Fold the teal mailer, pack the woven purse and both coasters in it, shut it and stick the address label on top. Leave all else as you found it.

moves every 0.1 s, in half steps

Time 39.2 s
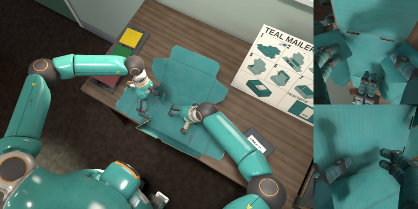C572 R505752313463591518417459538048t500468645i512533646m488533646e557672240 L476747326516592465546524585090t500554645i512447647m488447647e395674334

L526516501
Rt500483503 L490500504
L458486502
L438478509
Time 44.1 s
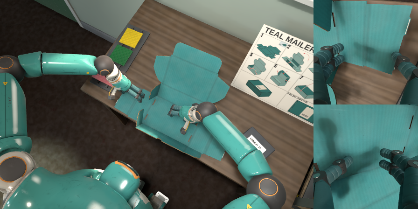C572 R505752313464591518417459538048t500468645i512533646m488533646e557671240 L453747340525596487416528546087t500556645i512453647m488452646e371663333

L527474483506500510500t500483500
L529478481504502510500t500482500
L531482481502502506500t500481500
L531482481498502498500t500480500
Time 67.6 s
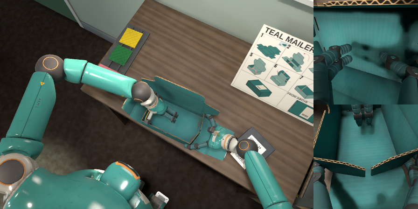C572 R520751298430558541550499587126t500423643i512582640m488579643e569685208 L490752316534593488418535546049t500533645i512467646m488467647e403668334

Ri500496502m500476508 Lt500512503
Rt500517506m500475508
Ri500495502m500474508
hold
Lt500512503
Ri500497502m500472508
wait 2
L498514496
L498492496t500515502i500497500m500497500
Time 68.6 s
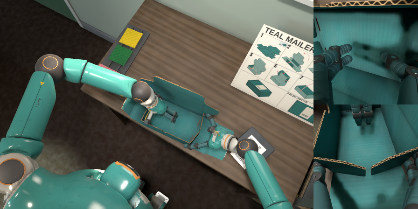C572 R520751298430558541550499587126t500423644i512582641m488577645e569685208 L490752316534593488419535546053t500536647i512467646m488467647e403668334

Rt500518506i500496502m500470508 L496462498496500500500t500523500i500488500m500488500
Rt500519506i500493504m500471508 L496430500498498504500t500530497i500481500m500480500
Rt500487496i500497503m500519494 L500408498498498506500t500514498i500481500m500481500
L496404498498500510500t500501499
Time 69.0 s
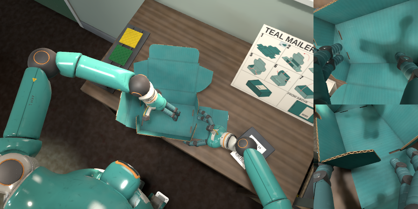C572 R519751299429558540549499587122t500431648i512578644m488563650e569685209 L490735316531594487417533544098t500563645i512448647m488448647e402660335

Ri500500501 L488422504t500494500
L490464506498500502500
Rm500503499 Lt500498500
hold
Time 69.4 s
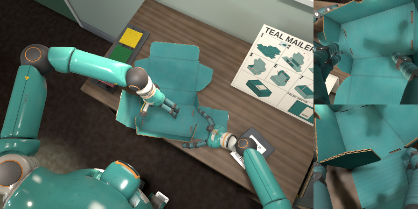C572 R519751299429558540549500587126t500421644i512578645m488577645e569685209 L488727317529595486416532544095t500557645i512445647m488445647e400654335

R500504498
R500500500 L502502498
R500502500 L504512496
R500504498498500500500
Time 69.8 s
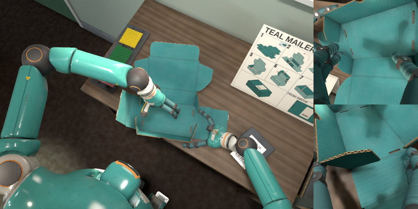C572 R519751299429558540549500587126t500421644i512578645m488578645e569685209 L489729316529595486416532544095t500557645i512445647m488445647e400655335

L486482507498498500500
L461446520496498496500
R498502500 L432440535492500490500
L414454544489500484500
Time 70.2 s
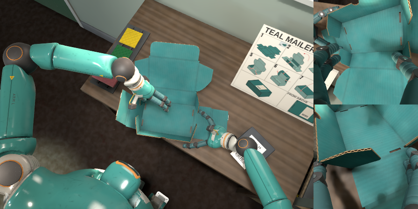C572 R519751299429558540549500587126t500421644i512578645m488578645e569685209 L481719320533593484417536543095t500557645i512445647m488445647e389651335

L410472548489500480500
L412490546489500478500
L426522539487500477500
L445552530487502477500
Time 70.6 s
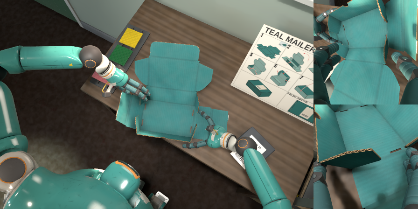C572 R519751299429558540549500587126t500421644i512578645m488578645e569685209 L461719330550583475426555538095t500557645i512445647m488445647e363653330

L473574517487502477500
Rt500497498i500503498m500503498 L502578502489500482500
Rt500492495i500508495m500508495 L520562491493500486500
Rt500493495 L529540485495500488500
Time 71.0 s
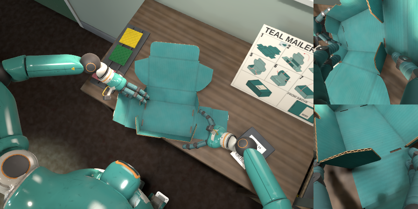C572 R519752299429558539549500587126t500418642i512581643m488580643e569685209 L461732331559575470434566534095t500557645i512445647m488445647e358665328

Ri500505497 L533522481494500490500
L535510481494500492500t500505500i500495500m500495500
L533500483493500488500
L527490485491500482500
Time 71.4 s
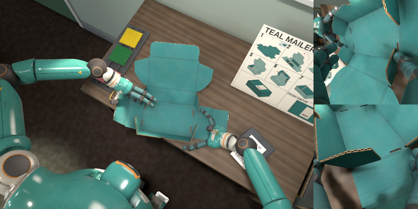C572 R519752299429558539549500587126t500414638i512585640m488585640e569685209 L469734326566566466441575530103t500561645i512441647m488441647e362671329

L516488491489500476500t500501500
L508488496485500471500
L500488500483500469500
L496490502483500469500
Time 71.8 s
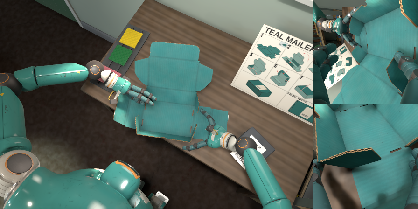C572 R519752299429558539549500587126t500413638i512585640m488585640e569685209 L471730325579547460459588522105t500562645i512440647m488440647e358680326

L494492504483500469500
L494494504485500471500
L496498502491498482500
hold
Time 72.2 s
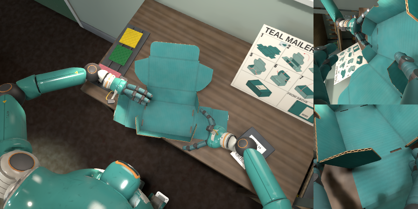C572 R519752299429558539549500587126t500413638i512585640m488585640e569685209 L470729326585529457474596513105t500562645i512440647m488440647e355691321

L500500500500500500500
hold
L500502500
hold
R498500498
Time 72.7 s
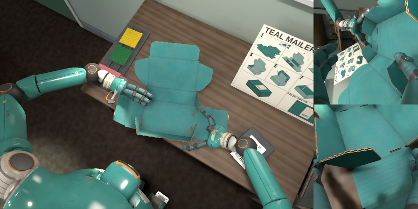C572 R519752299429558539549500587126t500413638i512585640m488585640e569685209 L470729326585530457474596514105t500562645i512440647m488440647e355691321

R496500498
hold
R500500500
hold
Lt500498500i500501500
L506506488508504508500t500489500i500509500m500508500
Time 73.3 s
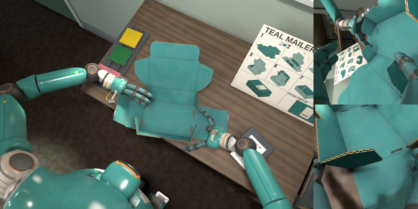C572 R518752298429558539549500587126t500413638i512585640m488585640e569685209 L470729326585530457474595514104t500562645i512440647m488440647e355691321

R500500498498500498500 L513518471519508521500t500487500i500512500m500511500
R500498496496500494500t500492494i500508494m500508494 L520524463527508529500i500512500m500511500
R502498496494500490500 L519524465527506531500t500495500i500512500m500511500
R502498494494500490500 L521522473525504533500t500497500i500512500m500511500
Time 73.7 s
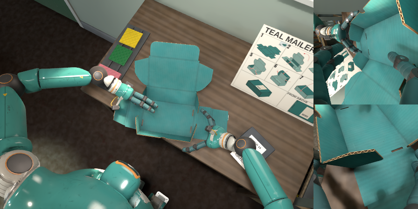C572 R519751298431561538549500587126t500410636i512589637m488589637e569682210 L473733320577549458460587529081t500549645i512452647m488451647e361681327

R502498494493500488500t500498498 L523520481522502537500t500496500i500512500m500511500
R502496494493500488500 L527518485522500541500t500493500i500505500m500511500
R502496494493500488500 L527520487522498541500t500491500i500505500m500505500
R502500494493500488500 L524522489520496539500t500491500m500504500
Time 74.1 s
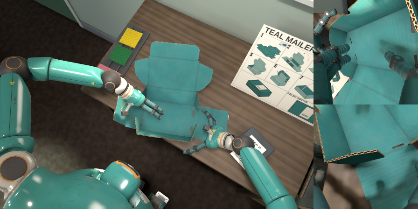C572 R519751297436569535549500587126t500406632i512593634m488593634e570676211 L478738316559574468439567543063t500544646i512463647m488464647e377665334

R502500496494502490500 L524524489520496537500t500498500i500503500m500503500
R502506496496502492500 L522532495517498533500t500492499i500509499m500510499
R502514498 L520540499509498526500t500497500i500502500m500502500
R498520498 L514544501503498518500t500489498i500507498m500507498
